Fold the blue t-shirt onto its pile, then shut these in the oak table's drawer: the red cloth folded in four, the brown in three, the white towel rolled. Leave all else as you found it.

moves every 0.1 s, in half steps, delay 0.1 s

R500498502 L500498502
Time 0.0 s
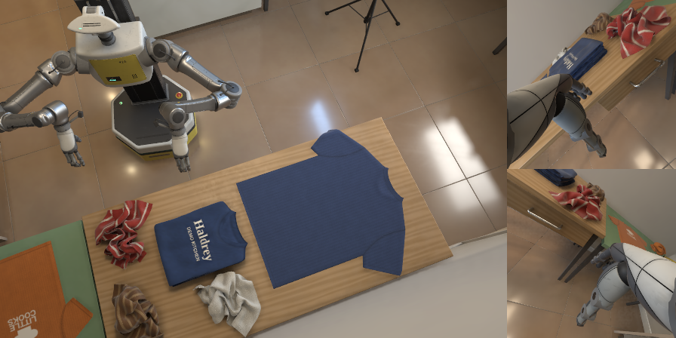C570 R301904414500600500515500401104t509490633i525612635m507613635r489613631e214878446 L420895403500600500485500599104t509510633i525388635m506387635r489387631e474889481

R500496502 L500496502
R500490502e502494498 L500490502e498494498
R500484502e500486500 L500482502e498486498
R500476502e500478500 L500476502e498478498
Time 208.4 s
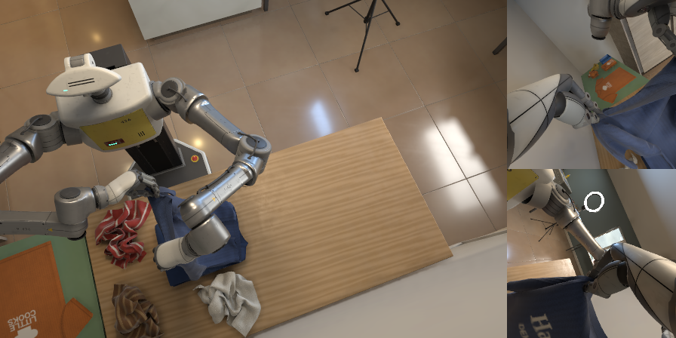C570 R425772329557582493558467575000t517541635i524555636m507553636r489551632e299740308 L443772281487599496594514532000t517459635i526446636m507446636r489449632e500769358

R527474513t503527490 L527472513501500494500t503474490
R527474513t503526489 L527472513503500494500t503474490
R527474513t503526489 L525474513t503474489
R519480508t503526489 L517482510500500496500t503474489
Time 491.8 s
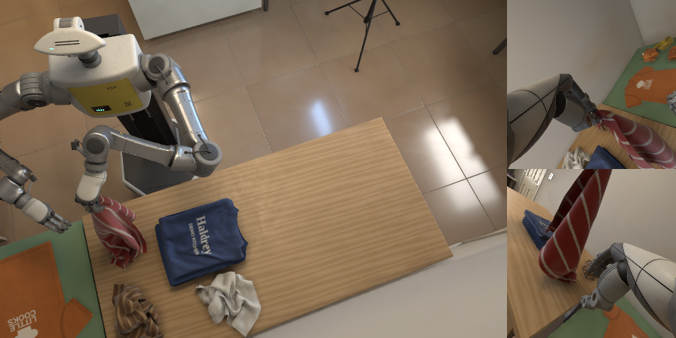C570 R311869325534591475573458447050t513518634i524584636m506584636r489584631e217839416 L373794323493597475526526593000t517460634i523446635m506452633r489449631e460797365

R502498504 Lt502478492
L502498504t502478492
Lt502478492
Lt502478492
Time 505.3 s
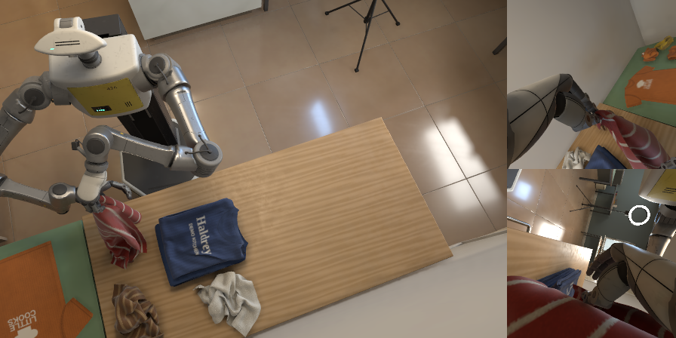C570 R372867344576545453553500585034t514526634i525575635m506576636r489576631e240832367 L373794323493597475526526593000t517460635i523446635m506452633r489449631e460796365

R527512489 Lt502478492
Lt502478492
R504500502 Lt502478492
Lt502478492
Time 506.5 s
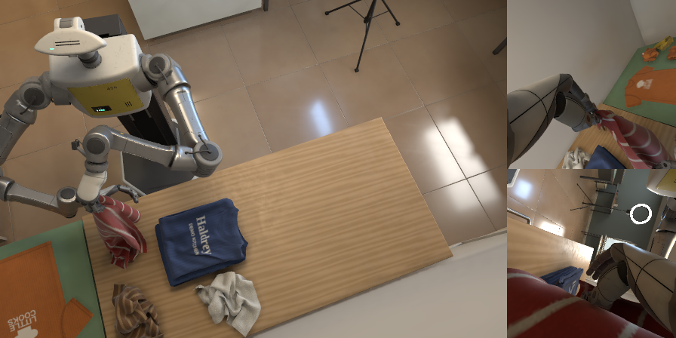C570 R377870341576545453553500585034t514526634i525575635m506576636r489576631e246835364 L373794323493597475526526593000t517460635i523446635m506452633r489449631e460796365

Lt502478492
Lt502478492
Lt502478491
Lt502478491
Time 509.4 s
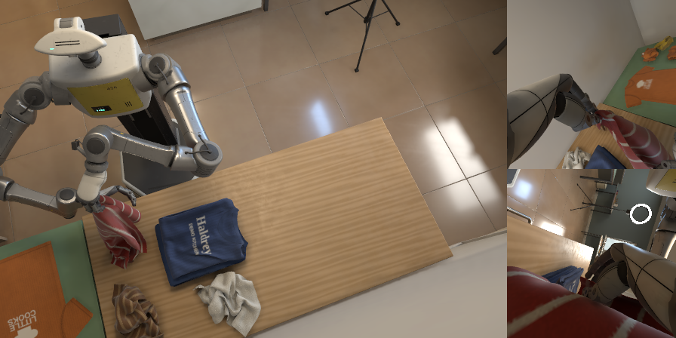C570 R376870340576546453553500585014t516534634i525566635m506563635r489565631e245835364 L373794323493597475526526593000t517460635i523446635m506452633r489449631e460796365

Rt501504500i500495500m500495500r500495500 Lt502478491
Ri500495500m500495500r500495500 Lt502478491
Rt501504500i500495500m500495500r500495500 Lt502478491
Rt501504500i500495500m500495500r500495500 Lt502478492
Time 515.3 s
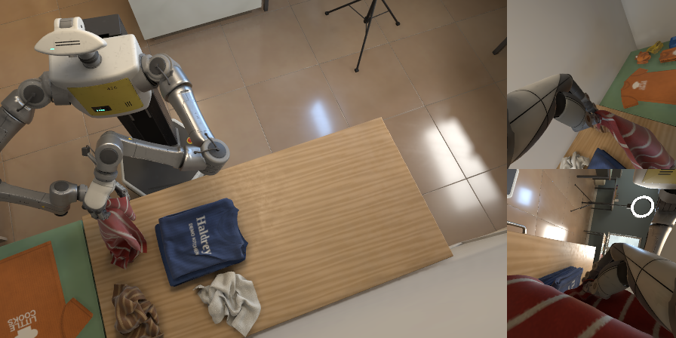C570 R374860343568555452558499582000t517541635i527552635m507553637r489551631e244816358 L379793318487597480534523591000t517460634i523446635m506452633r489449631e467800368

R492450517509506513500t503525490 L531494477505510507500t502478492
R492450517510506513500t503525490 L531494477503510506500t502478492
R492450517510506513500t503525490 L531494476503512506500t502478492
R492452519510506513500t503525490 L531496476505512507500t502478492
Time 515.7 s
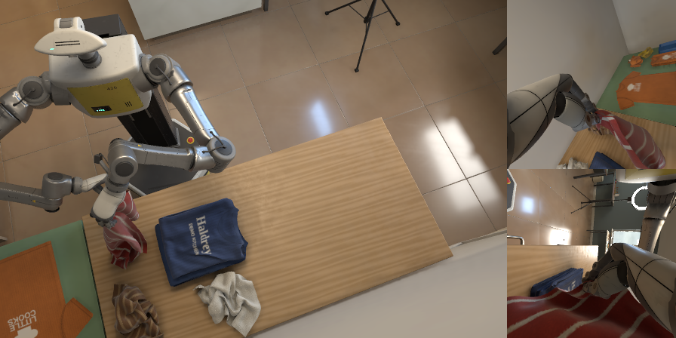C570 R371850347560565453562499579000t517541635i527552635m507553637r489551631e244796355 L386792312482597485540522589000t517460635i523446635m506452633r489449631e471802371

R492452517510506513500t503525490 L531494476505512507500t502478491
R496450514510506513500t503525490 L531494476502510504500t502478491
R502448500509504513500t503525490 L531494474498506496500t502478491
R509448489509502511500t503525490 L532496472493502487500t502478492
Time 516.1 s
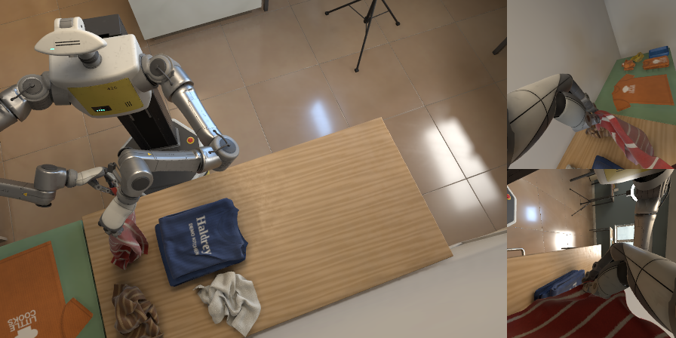C570 R369838350550575456566500575000t517541635i527552635m507553637r489551631e247778355 L393791305477597490548520585000t517460635i523446635m506452633r489449631e474802373

R512448483509502509500t503525490 L530496469492500485500t502478492
R510450483509504511500t503525490 L528496469492502485500t502478492
R510448485509504511500t503525490 L530496469492502483500t502478492
R512448485509504509500t503525490 L530496471492502483500t502478492
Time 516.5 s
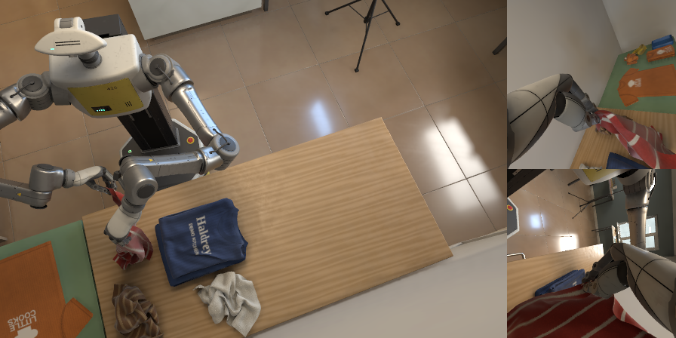C570 R370829346544581460567500574000t517541635i527551635m507553637r489551631e250772354 L399791298486598486551519584000t517460635i523446635m506452633r489449631e474799373

R512448483509504509500t503525490 L530496471492502485500t502478492
R512448483509504511500t503525490 L530496471492500485500t502478491
R512448483509502511500t503525490 L530498469492500485500t502478491
R512450485509502509500t503525490 L530498469492502485500t502478491
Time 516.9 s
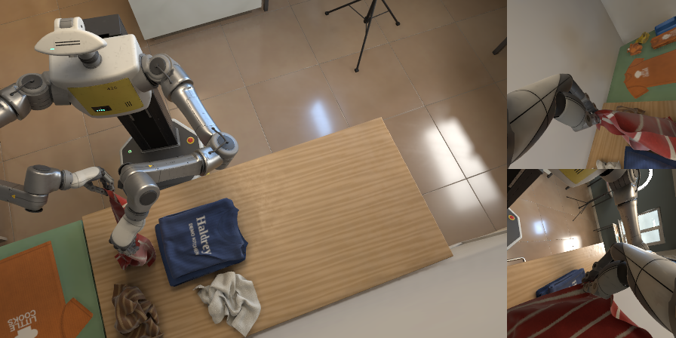C570 R372818342536587465569500572000t517541635i527551635m507553637r489551631e255765353 L406791291498598481554517582000t517460635i523446635m506452633r489449631e473795372

R510448483507504509500t503525490 L530496471492502483500t502478492
R510448483507504511500t503525490 L530496471492502483500t502478492
R510448485509504511500t503525490 L530496471492502485500t502478492
R512448485509504509500t503525490 L530498471492502485500t502478492
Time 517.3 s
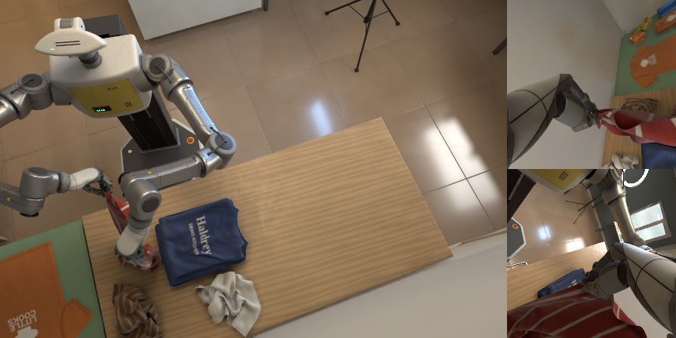C570 R374807338528591470571501571000t517541635i527551635m507553637r489551631e262759352 L413791283510596475558515580000t517460635i523446635m506452633r489449631e472793371

R512448483509504509500t503525490 L530498471492502483500t502478492
R510450483509504511500t503525490 L530496469492502483500t502478491
R510450483507504511500t503525490 L530496469492502485500t502478491
R510456487507504509500t503525490 L525498475491500487500t502478491
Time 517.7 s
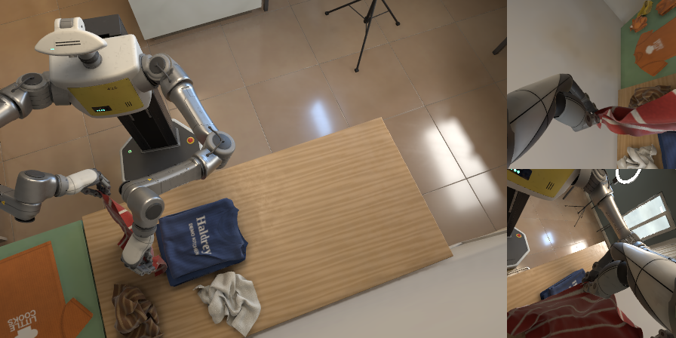C570 R376796334520595477573501569000t517541635i527551635m507553637r489551631e269753351 L421790276521593470561512579000t517460635i523446635m506452633r489449631e471790371

R505474495t503525490 L514498488495500491500t502478492
Rt503525490 L502498500t502478492
Rt503525490 Lt502478492
Rt503525490 Lt502478492
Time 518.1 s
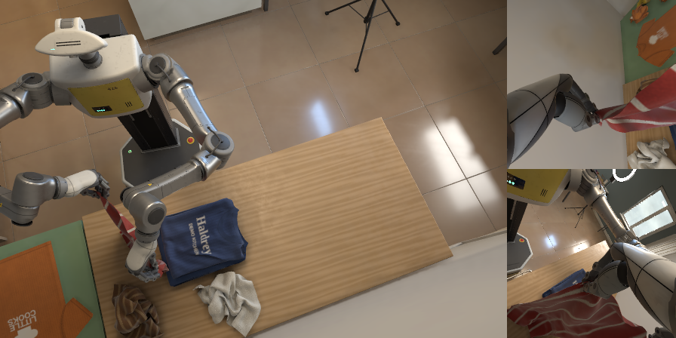C570 R377790332516597480574502568000t517541635i527551635m507553637r489551631e273750350 L424790272527591467562510578000t517460635i523446635m506452633r489449631e470789370

Rt503525490 Lt502478492
Rt503525490 Lt502478492
R500500502t503525490 Lt502478491
Rt503525490 L498498504t502478491
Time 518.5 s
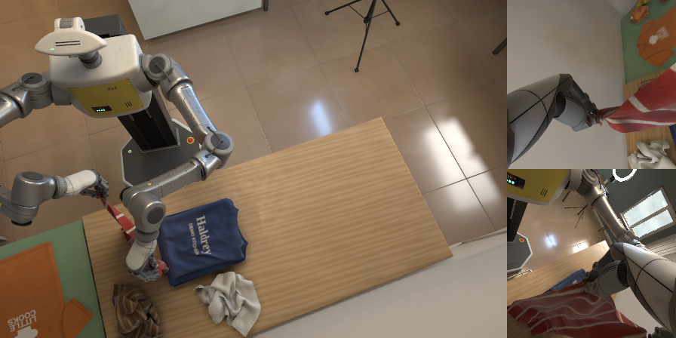C570 R377791332516597480574502568000t517541635i527551635m507553637r489551631e273750350 L424790272527591467562510578000t517460635i523446635m506452633r489449631e470789370

Rt503525490 L498498504t502478491
Rt503525490 Lt502478492
Rt503525490 Lt502478492
Rt503525490 Lt502478492
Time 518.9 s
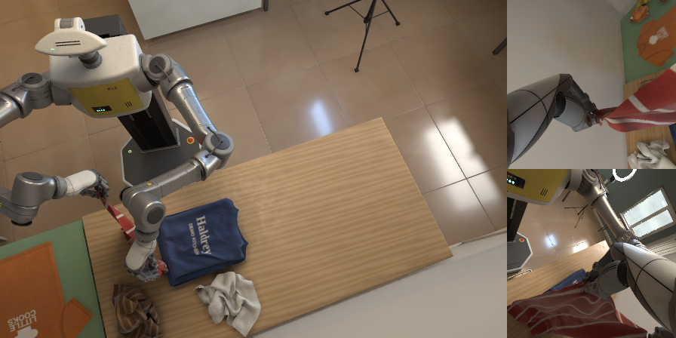C570 R377791332516597480574502568000t517541635i527551635m507553637r489551631e273750350 L424790272527591467562510578000t517460635i523446635m506452633r489449631e470790370

Rt503525490 Lt502478492
Rt503525490 Lt502478492
Rt503525490 Lt502478491
Rt503525490 Lt502478491
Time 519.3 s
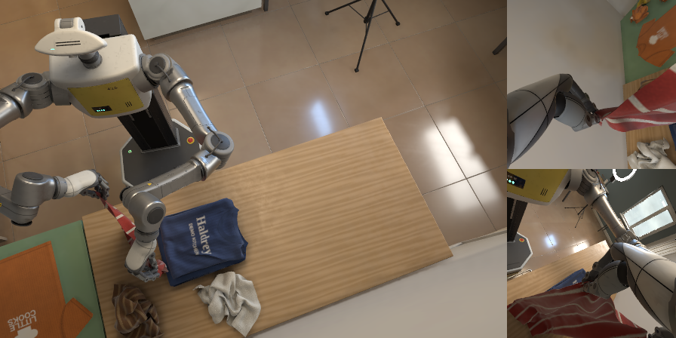C570 R377791332516597480574502568000t517541635i527551635m507553637r489551631e273750350 L424790272527591467562510578000t517460635i523446635m506452633r489449631e470790370

Rt503525490 Lt502478491
Rt503525490 Lt502478492
Rt503525490 Lt502478492
R497490510498500500500t503525490 L498488504498502500500t502478492
R494478519494502497500t503525490 L497478508496502498500t502478492
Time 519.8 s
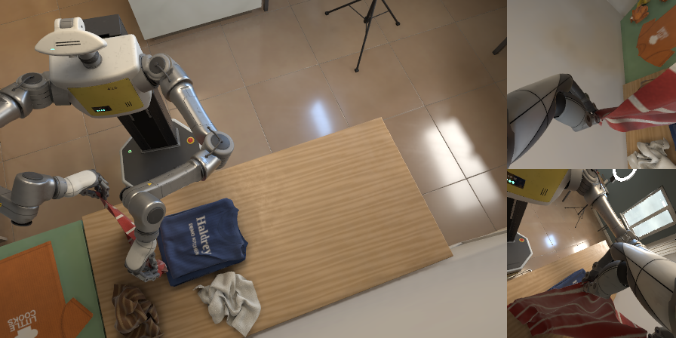C570 R377791332516596479574502568000t517541635i527551635m507553637r489551631e273750350 L424790272527590467562510578000t517460635i523446635m506452633r489449631e470790370

R493472525493502495500t503525490 L497472510496502498500t502478491
R495470526493502493500t503525490 L495470511496502498500t502478491
R495470524493502493500t503525490 L495470509496502498500t502478491
R493472521493504495500t503525490e486482518 L497472508496504498500t502478492
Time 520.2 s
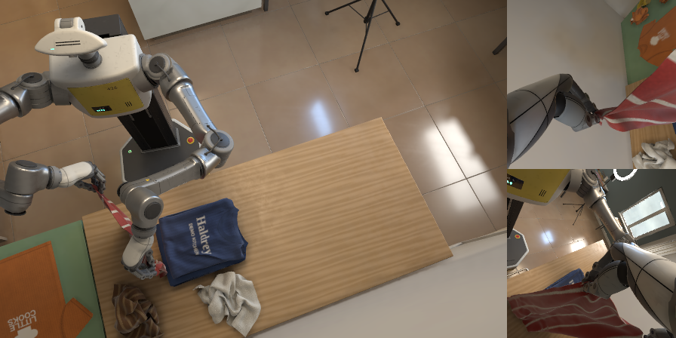C570 R376785337520595474575503566000t517541635i527551635m507553637r489551631e269748354 L423784273528589464563512576000t517460635i523446635m506452633r489449631e470787371

R493472521493504495500t503525490 L497472506496504498500t502478492
R495472524493502495500t503525490 L497472508496502498500t502478492
R495472524493502495500t503525490 L497470510496502498500t502478492
R495474524493502495500t503525490 L497472510496502498500t502478492
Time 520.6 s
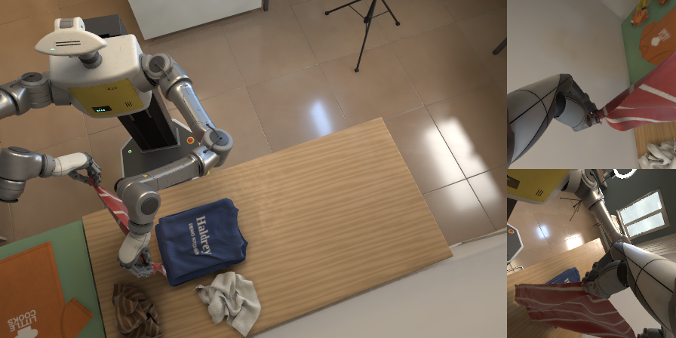C570 R375779341523592468576504564000t517541635i527551635m507553637r489551631e265744358 L423778274528587461565512575000t517460635i523446635m506452633r489449631e470784371

R496480516t503525490 L497480506498502498500t502478491
R497492508500500498500t503525490 Lt502478491
Rt503525490 Lt502478491
Rt503525490 Lt502478492
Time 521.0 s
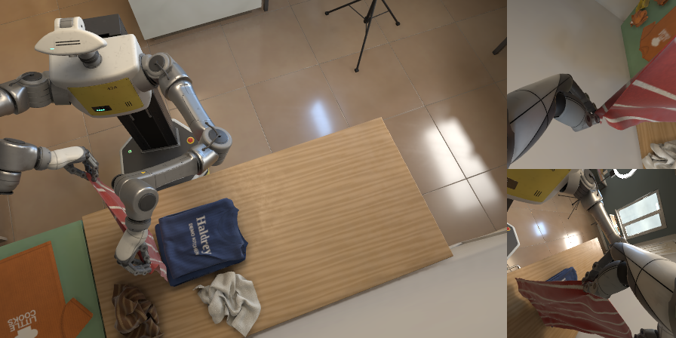C570 R374776343524591466577503564000t517541635i527551635m507553637r489551632e263742361 L422775275529587459566512574000t517460635i523446635m506452633r489449631e469782371

Rt503525490 Lt502478492
Rt503525490 Lt502478492
R501496506t503525490 L501496506t502478492
R500488504t503525490e502492496 L502488504t502478491e500488500
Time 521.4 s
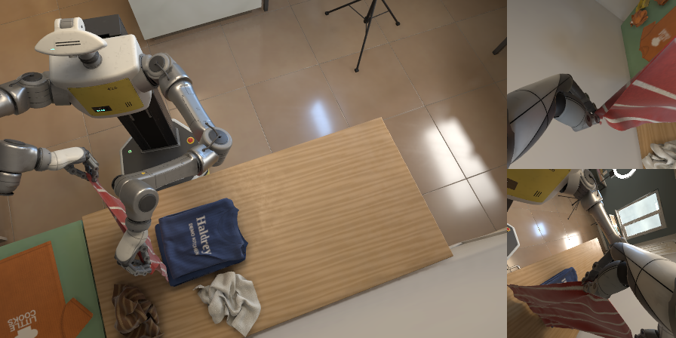C570 R374776343524591466577503564000t517541635i527551635m507553637r489551632e263742360 L422775274529587459566512574000t517460635i523446635m506452633r489449631e469782371

R500474502t503525490e502478496 L500476502t502478491e500474500
R500462504t503525490e502466496 L500460502t502478491e498464498
R500452504t503525490e504458497 L502450504t502478492e494456497
R500442504t503525490e504454498 L502442504t502478492e492450497
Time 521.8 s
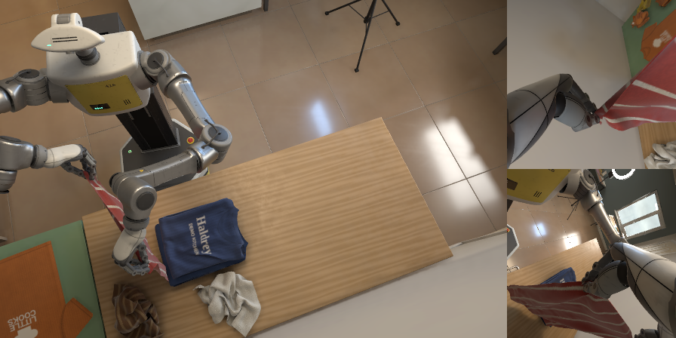C570 R374770343524591466577503564000t517541635i527551635m507553637r489551632e263737361 L422769274529587459566513574000t517460634i523446635m506452633r489449631e469777371

R500448504t503525490e504458497 L500448504t502478492e494454497
R502454504t503525490e504460497 L500454504t502478492e496458498
R502458502t503525490e504462497 L500458502t502478491e496462498
R500460502t503525490e502464496 L500460502t502478491e496464498
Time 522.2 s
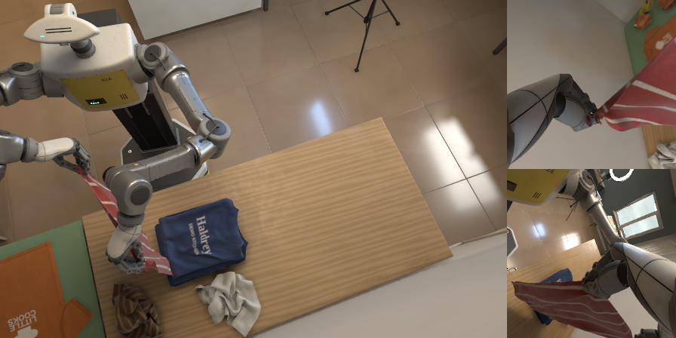C570 R374758343524591466577503564000t517541635i527551635m507553637r489551632e263727361 L422758275529587459566512574000t517460635i523446635m506452633r489449631e469766371

R500462504t503525490e500466496 L500462502t502478491e496466498
R500460504t503525490e502466496 L500462504t502478492e496464498
R500462504498500500500t503525490e502466496 L500462504t502478492e496466498
R500462504t503525490e503466494 L502460504t502478492e496466498
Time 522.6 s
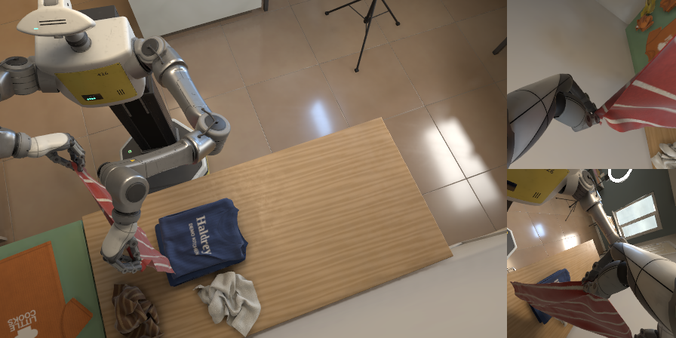C570 R374750343524591466577503564000t517541635i527551635m507553637r489551632e263719361 L422750274529587459566512574000t517460635i523446635m506452633r489449631e469757371

R500466504t503525490e503466494 L502466504t502478492e498468498
R500478504t503525490e501474494 L500478502t502478491e500478498
Rt503525490 L500492502t502478491
Rt503525490 Lt502478491
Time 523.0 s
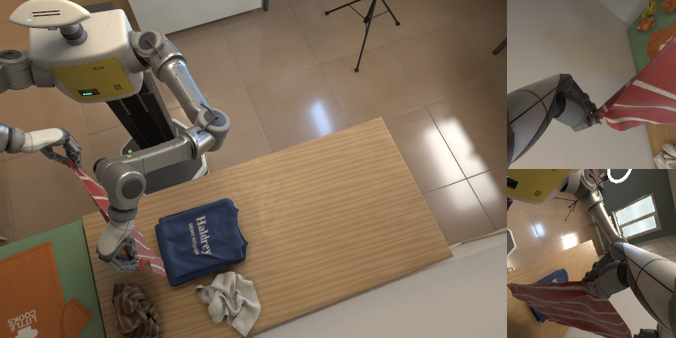C570 R374744343525590465577504564000t517541635i527551635m507553637r489551632e263711361 L422744274529587459566513574000t517460635i523446635m506452633r489449631e469750371

Rt503525490 Lt502478492
Rt503525490 Lt502478492
Rt503525490 Lt502478492
Rt503525490 Lt502478492
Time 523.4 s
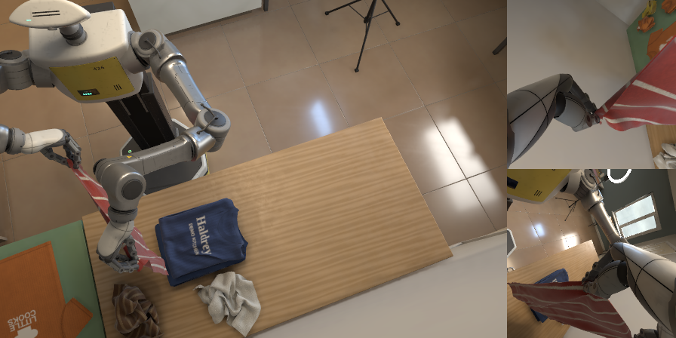C570 R374745343525591465577504564000t517541635i527551635m507553637r489551632e263711361 L422744274529587459566512574000t517460635i523446635m506452633r489449631e469750371

Rt503525490 Lt502478491
Rt503525490 Lt502478491
Rt503525490 Lt502478491
Rt503525490 Lt502478492
